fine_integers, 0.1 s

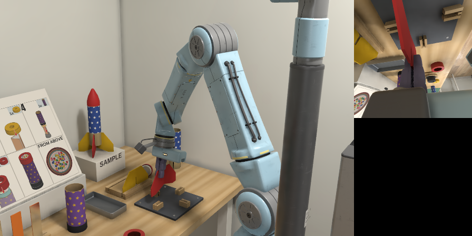R 454 -103 104, 1 23 -97, -100 0 -1, 2. Camera -258 825 660, 54 -78 -30, -82 -57 1
45389,-10267,10372,-21029,20918,2302,156

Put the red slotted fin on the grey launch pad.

43271,-10232,9474,-21075,20990,2328,39
